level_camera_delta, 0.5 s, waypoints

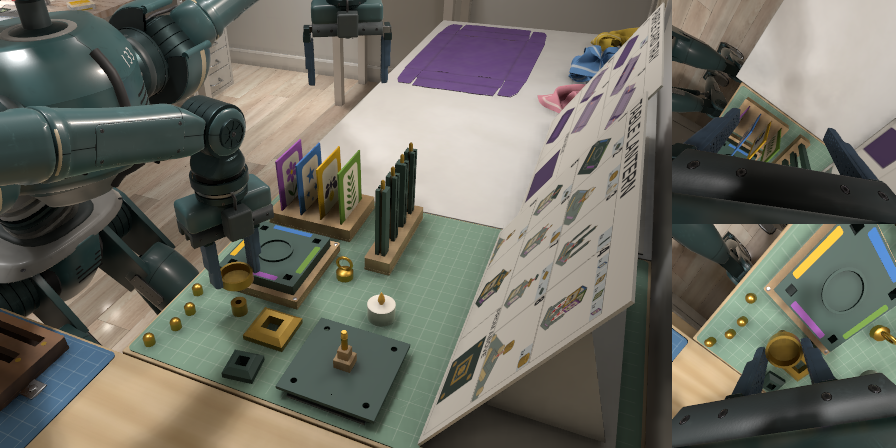R -151 494 607, 0 100 -1, 81 1 58, 45. L 8 361 951, 0 100 0, 100 0 2, 110. Base. Camera 563, -2 57 82, 100 3 0

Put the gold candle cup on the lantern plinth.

R542507589501500500495 L500500500 B500500500
